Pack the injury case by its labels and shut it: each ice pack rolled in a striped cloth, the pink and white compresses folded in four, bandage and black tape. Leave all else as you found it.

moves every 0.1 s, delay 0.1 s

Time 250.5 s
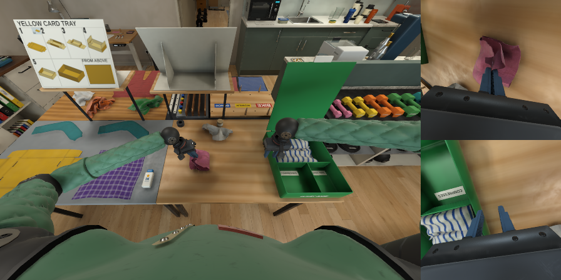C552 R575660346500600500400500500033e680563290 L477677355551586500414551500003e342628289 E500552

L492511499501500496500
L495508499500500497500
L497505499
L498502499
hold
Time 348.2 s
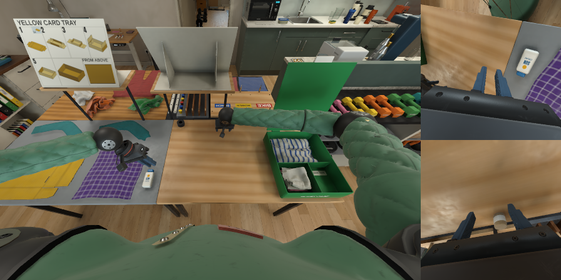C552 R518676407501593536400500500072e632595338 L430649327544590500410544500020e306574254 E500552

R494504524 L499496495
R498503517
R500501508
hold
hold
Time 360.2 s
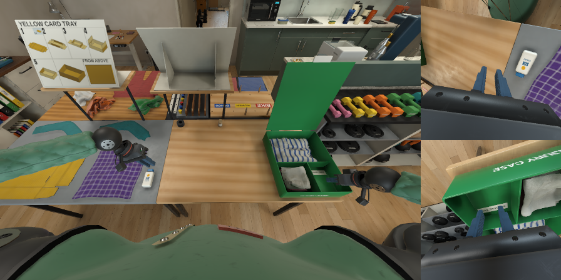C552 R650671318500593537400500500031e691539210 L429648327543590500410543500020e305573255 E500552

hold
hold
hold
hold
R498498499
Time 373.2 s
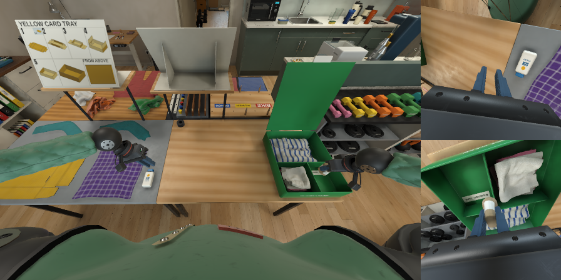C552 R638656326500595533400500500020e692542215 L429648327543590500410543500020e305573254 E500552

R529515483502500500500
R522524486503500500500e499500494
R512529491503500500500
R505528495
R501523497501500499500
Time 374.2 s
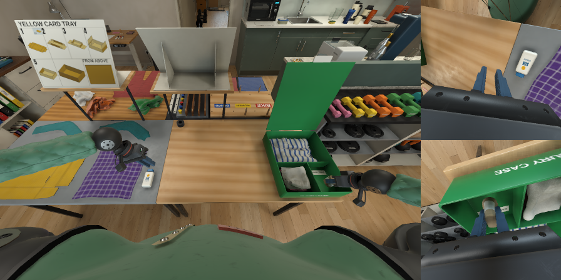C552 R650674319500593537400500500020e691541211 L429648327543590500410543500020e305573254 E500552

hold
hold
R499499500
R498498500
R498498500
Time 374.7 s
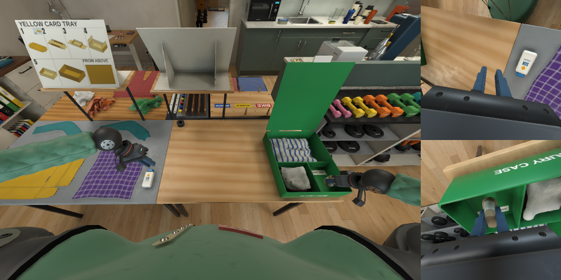C552 R650674319500593537400500500020e691541212 L429648327543590500410543500020e305573255 E500552

hold
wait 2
R499503499
R499507499
R499512499
R499515499
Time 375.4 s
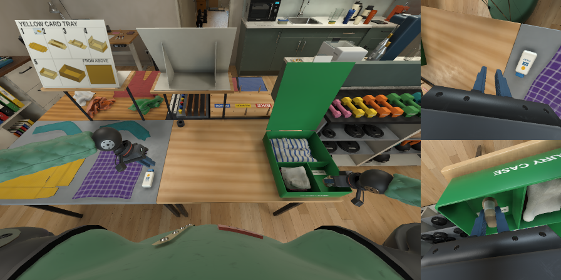C552 R650676319500593537400500500020e692543214 L429648327543590500410543500020e305573255 E500552

R499515499
R499513499
R500509498
R499505499
R499502499
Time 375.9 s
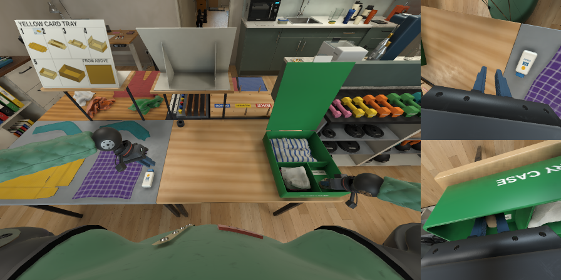C552 R650683319500593537400500500020e692545218 L429648327543590500410543500020e305573254 E500552

hold
hold
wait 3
R499498498
hold
hold
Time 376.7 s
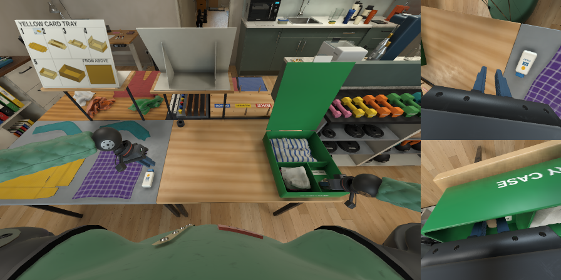C552 R650684319500593537400500500020e693545219 L429648327543590500410543500020e305573254 E500552

hold
R499499499500500500536
hold
hold
hold
hold
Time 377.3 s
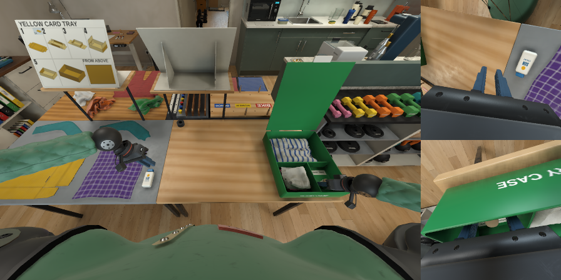C552 R650684319500593537400500500056e693545219 L429648327543590500410543500020e305573254 E500552

hold
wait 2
R499491498
R499483497
R499475497e497494484
R499471497
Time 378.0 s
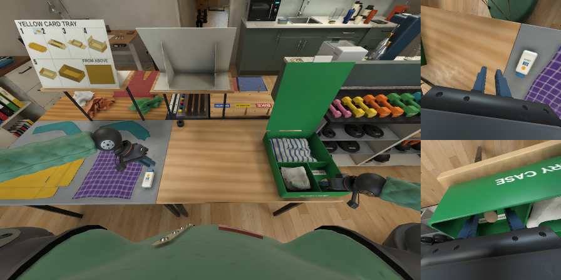C552 R649680318500593537400500500056e692544216 L429648327543590500410543500020e305573254 E500552

R497468500499500500500
R496468503498500500500
R494473506498500500500
R494477506
R494483505499500500500
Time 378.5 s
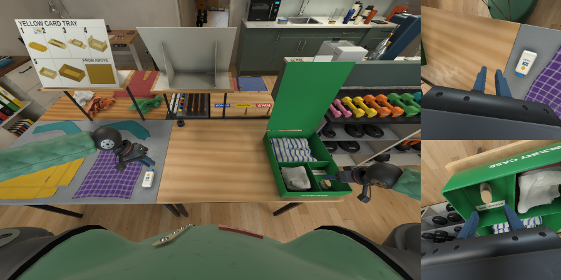C552 R648665320500594535400500500056e691538209 L429647327543590500410543500020e305573255 E500552

R495487504
hold
R499497500
hold
hold
R490496504500500500520
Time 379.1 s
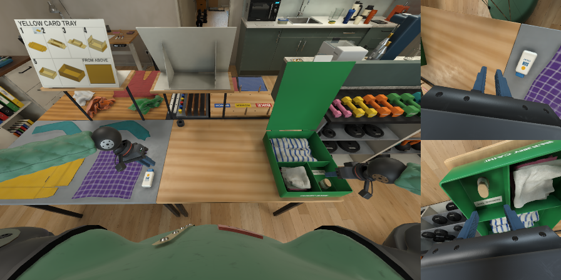C552 R647661321500594534400500500056e691538208 L429647327543590500410543500020e305573255 E500552

R479494510
R469493515499500500500
R462492518
R457492520499500500500
R456492521499500500500
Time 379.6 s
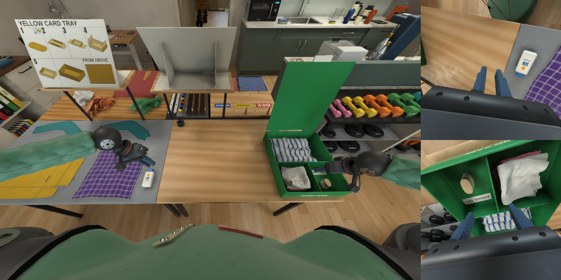C552 R635659327500594533400500500076e692542217 L429647327543590500410543500020e305573255 E500552

R457493520499500500500
R456494520499500500500
R456495519499500500500
R456497519
R457498518500499500500e495520552
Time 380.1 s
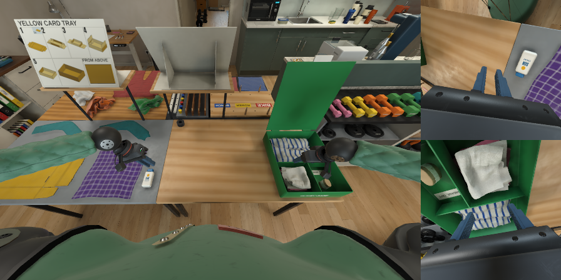C552 R612656338500595531400500500076e694553239 L429647327543590500410543500020e305573254 E500552

R456499518500498500500
R456499518501498500500
R454502517501498500500
R455502517501497500500
R456503517e482519554
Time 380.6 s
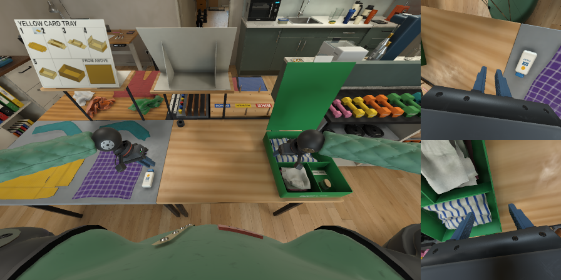C552 R589657348499595532400500497076e689564265 L429648326543590500410543500020e305573254 E500552

R456503517501498500500
R455503517501497500500
R455503516
R456503517501498501500e472517549
R457504517501497501500
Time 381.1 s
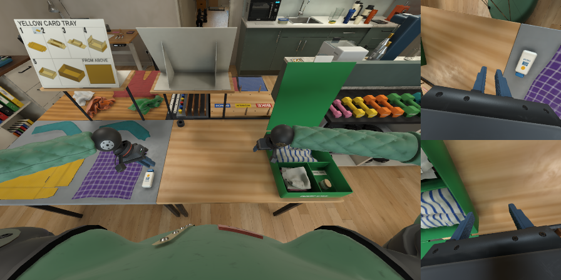C552 R565659357498595532400500493076e678575291 L429648326543590500410543500020e305573253 E500552

R456504516501497500500
R456505516501498500500
R456504517501498500500e465515543
R456504517501498500500
R456503517501497500500
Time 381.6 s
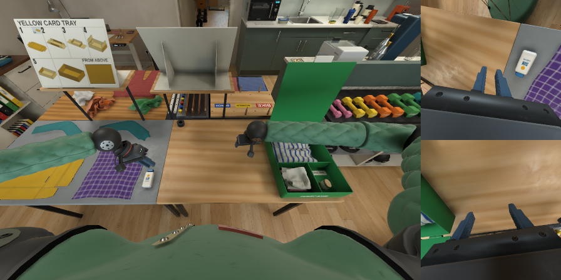C552 R542662366497594533401500489076e662584314 L429648326543590500410543500020e305573253 E500552

R456504516
R457504515500498501500e461512533
R457504514500498501500e460510532
R457504514500497500500e460510530
R456505514e458513528
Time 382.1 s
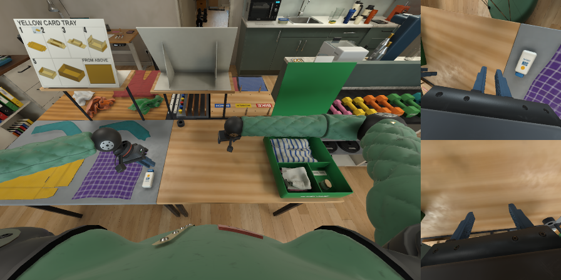C552 R519665375495594534401500485076e643590331 L429648326543590500410543500020e306573253 E500552

R457504515501498500500e458511526 L501498499
R457505515501498501500e457509524
R457505515500497501500
R456505515
R457506516500498500500
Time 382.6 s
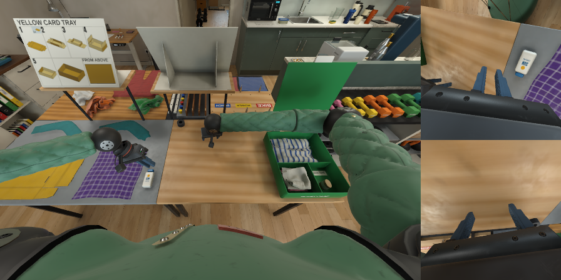C552 R495668383493594533402500480076e622595344 L430648326543590500410543500020e306573253 E500552

R458506518501498500500e455506518
R458506519501497500500e454504517
R459506520e455505515
R460507521500498501500e455507512
R462508525500498501500e455507510
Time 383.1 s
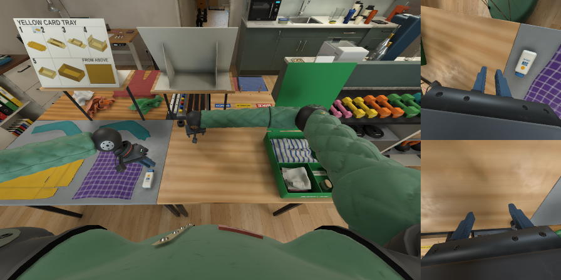C552 R473673393493594533403501477076e599599353 L430648325543590500410543500020e306573253 E500552

R464508527501498500500e454505509
R468509529501499500500e456506507
R471509531e457504506
R476509530
R480508528
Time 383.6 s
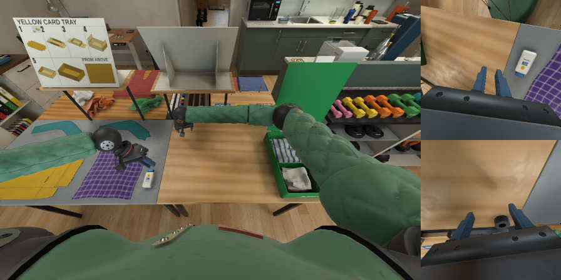C552 R454678408492594533403501474076e578601357 L430648325543590500410543500020e307573253 E500552

R486506522
R492503514
R497500506
R500499501
hold
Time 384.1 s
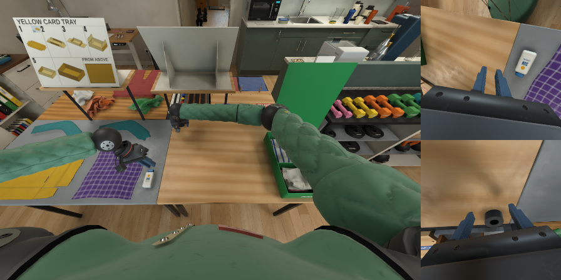C552 R447682418492594533403500474076e568602357 L430648325543590500410543500020e307573253 E500552

hold
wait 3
R502498499
hold
hold
hold
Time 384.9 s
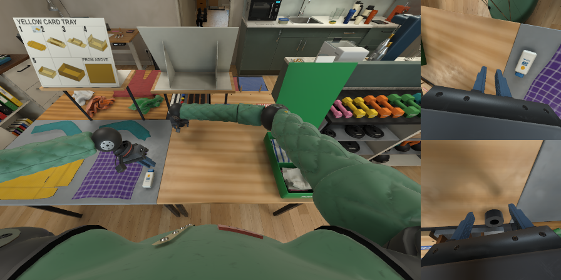C552 R447682419492594533403500474076e568602357 L430648325543590500410543500020e307573253 E500552

R501500504500500500491
R500502509
R499504513
R498504516
R498505518e480501500
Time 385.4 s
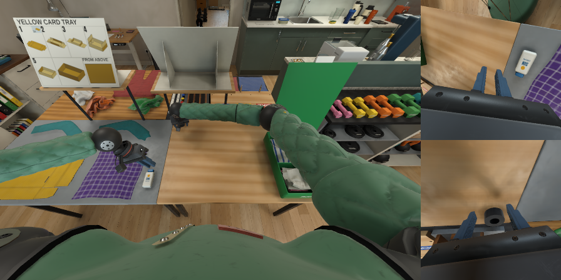C552 R446683422492594533403500474067e566602357 L430648325543590500410543500020e307573253 E500552

R498506518e479501500
R497506516e478502499
R498506514
R499504510
R499502506
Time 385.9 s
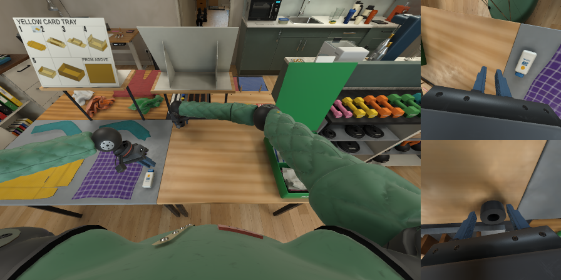C552 R445687432492594533403500474067e559603357 L430648325543590500410543500020e307573253 E500552

hold
hold
hold
R501499499500500500497
R501499499500500500496
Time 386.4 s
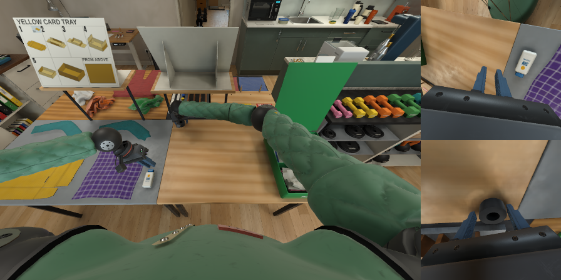C552 R444688433492594533403500474067e558603357 L430648325543590500410543500020e307573253 E500552

hold
R501498499500500500497
hold
R501498499500500501497
hold
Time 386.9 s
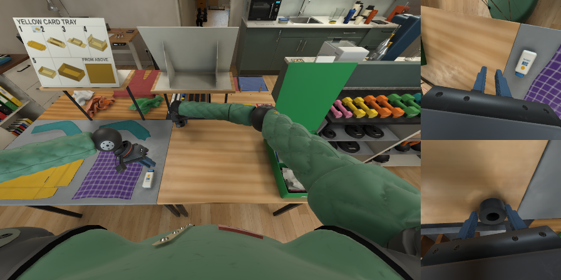C552 R444688433492594533403500474057e557603357 L430648325543590500410543500020e307573253 E500552

R502498499500500500497
R501498499
R501498499500500500497
hold
R501498499501500500497
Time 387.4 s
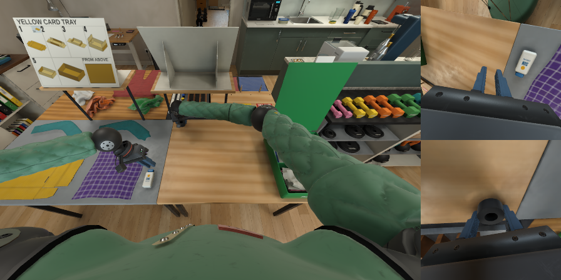C552 R445688433491594533403500474051e558603357 L430648325543590500410543500020e307573253 E500552

hold
R501498499500500500500
R501498499500500500496
R501498499500500500509
hold
hold
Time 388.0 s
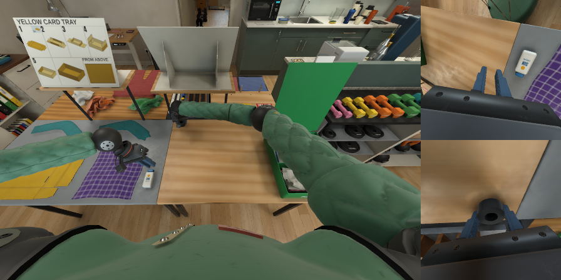C552 R445688434492594533403500474051e558603357 L430648325543590500410543500020e307573253 E500552

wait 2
R503493491
R505488482
R510485471
R514487463e522499500
R516489460e524499499
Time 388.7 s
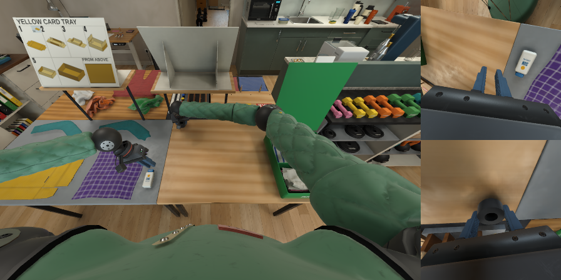C552 R447685427492594533403500474051e564603357 L430648325543590500410543500020e307573252 E500552

R518491460e524501497
R520492461e525502496
R523492464e526501496
R527490466e529500495
R531488470499502500500e530499494
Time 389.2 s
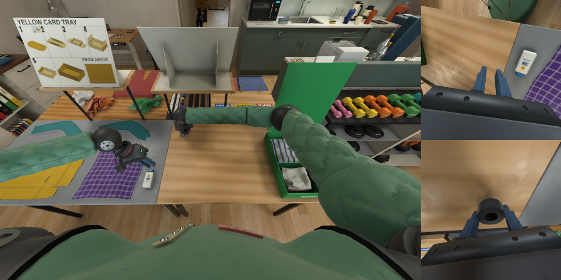C552 R456680407491594533403500474051e581602356 L430648325543590500410543500020e307573253 E500552

R534488474e531498494
R536488476500502500500e533497493
R537488479500502500500e532496492
R539488479500502500500e534495490
R539489481500502500500e533493490
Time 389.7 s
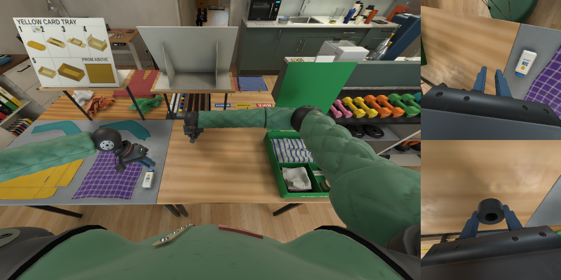C552 R473674394492594534403500477051e600600352 L430647325543590500410543500020e307573253 E500552

R539489483500502500500
R540488485500502499500
R541489484499502499500
R540490485499502500500e533492485
R541490486500502500500e535490484
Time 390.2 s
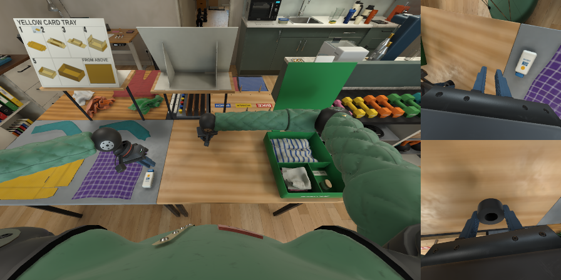C552 R494669385494594534402500481051e620596345 L430648325543590500410543500020e306573253 E500552

R542490486500502500500e534490482
R542491486500502500500e534491480
R542491486e535490478
R541492486500502500500e533490478
R541492486
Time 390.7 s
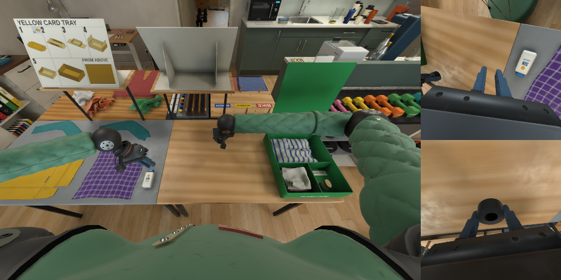C552 R515665378494594534401500484051e640590334 L429648326543590500410543500020e306573253 E500552

R541492485500502500500
R541493485500502500500
R542494485500502500500e530488472
R542495484499502500500e530486471
R541495483499502500500e528486470
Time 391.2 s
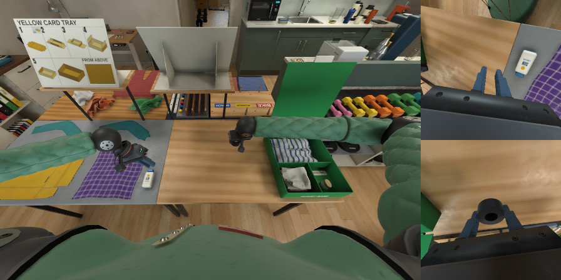C552 R536661371495594534401500487051e658585319 L429648326543590500410543500020e306573253 E500552

R540496483499502500500
R542496484499502499500
R542496483499502499500
R541496484499502500500
R541496484499502500500
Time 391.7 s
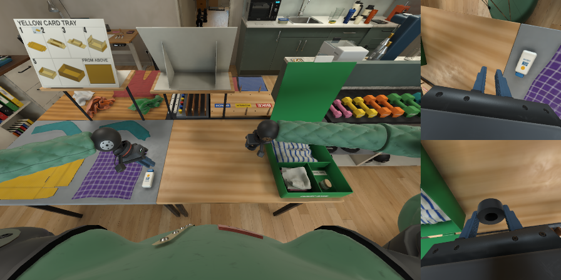C552 R557660363497595533400500491051e673578300 L429648326543590500410543500020e305573253 E500552

R542496484499502500500e521483463
R542497484499502500500e520482462
R541497484499502500500e518483462
R540497484499502500500
R541497485499503500500
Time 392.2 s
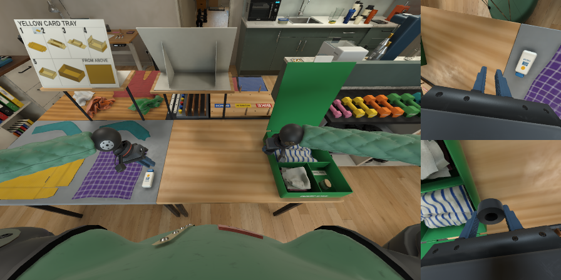C552 R581658354498595531400500495051e687567274 L429648326543590500410543500020e305573253 E500552

R541497485
R541498485499502499500
R542498486499502499500
R542498487499502500500
R542499487
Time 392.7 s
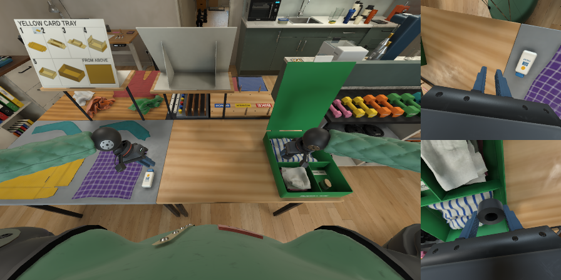C552 R601657348500596529400500498051e691560256 L429648326543590500410543500020e305573254 E500552

R541499487500501500500
R541500487
R541500488499500500500
R541501489
R542501489
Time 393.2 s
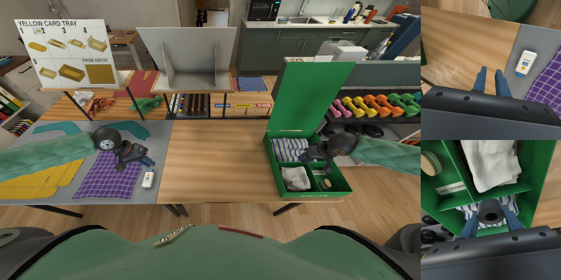C552 R623658342500596528400500500051e694552237 L429648327543590500410543500020e305573254 E500552

R542503489499501499500
R541505488e499494480
R536512489498500500500e500498486
R529519490
R518525493499500500500
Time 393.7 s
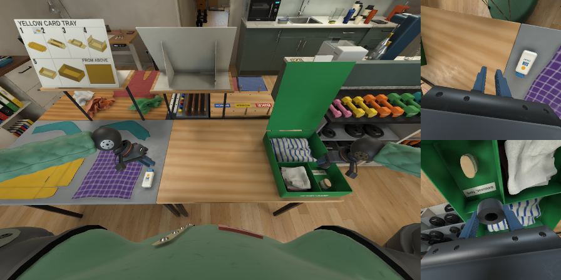C552 R644661337500597526400500500051e693547224 L429647327543590500410543500020e305573254 E500552

R508528495499500499500
R502523498499500499500
R500516498
R499507498
R499501498
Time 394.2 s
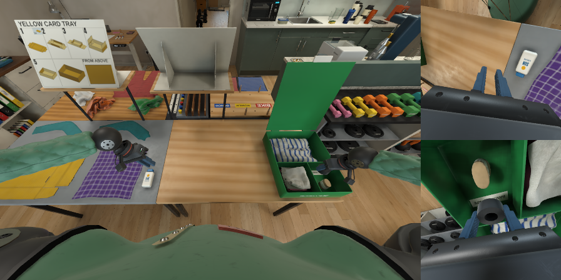C552 R649675335500597524400500500051e693549228 L429648327543590500410543500020e305573254 E500552

hold
hold
hold
hold
R498498500
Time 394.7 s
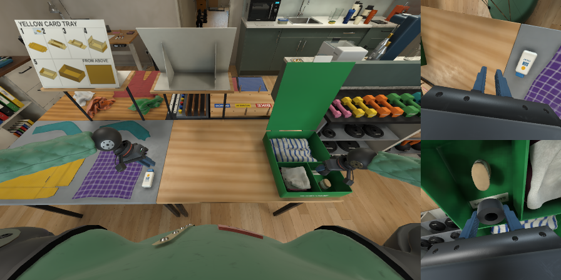C552 R649675335500597524400500500051e693549228 L429648327543590500410543500020e305573254 E500552

hold
hold
hold
R499501499
R499505499
R499509499
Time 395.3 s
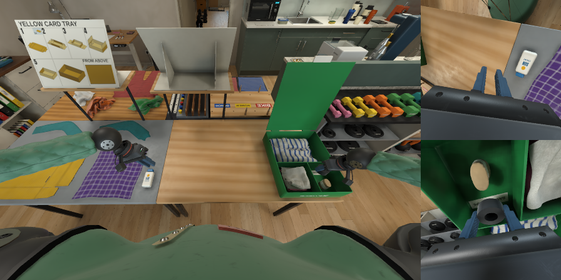C552 R649676335500597524400500500051e693549229 L429648327543590500410543500020e305573254 E500552

R499511499
R499513499
R499512499
R500511499
R500509499500500500500
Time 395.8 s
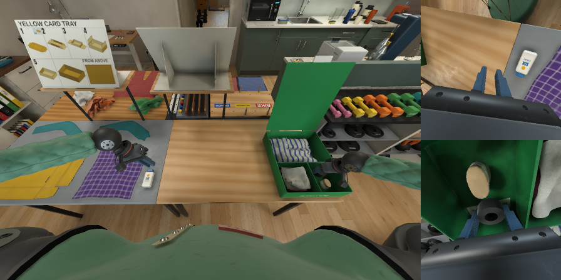C552 R649683335500597524400500500051e694551232 L429648327543590500410543500020e305573254 E500552

R499506499
R499504500
hold
hold
hold
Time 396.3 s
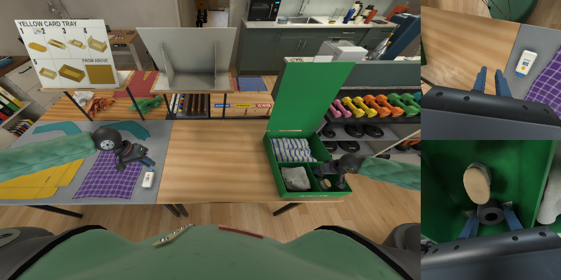C552 R649686335500597524400500500051e694553235 L429648327543590500410543500020e305573254 E500552

hold
R499498499500500500511
hold
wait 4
R499492498
R499484498
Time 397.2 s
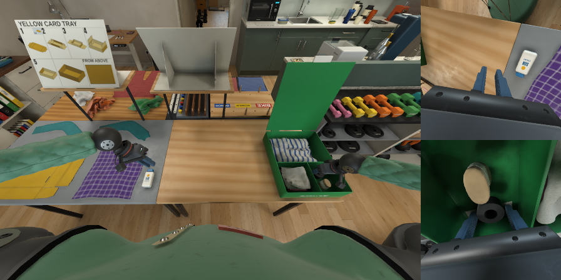C552 R649686335500597524400500500062e694553235 L429648327543590500410543500020e305573254 E500552

R500477497
R499472497
R499470496501500500500
R498470497503500500500
R498469497503500500500e499494481
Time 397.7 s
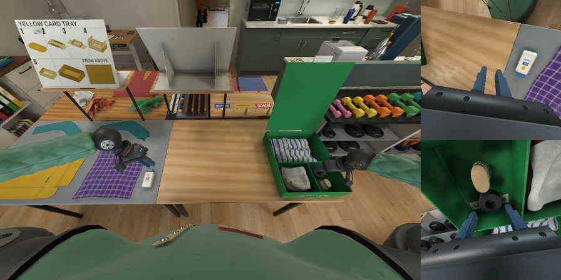C552 R649675334500597525400500500062e693548228 L429648327543590500410543500020e305573254 E500552

R497470497503500500500
R497472497503500500500
R497476497503500500500
R497482498
R498487498501500500500
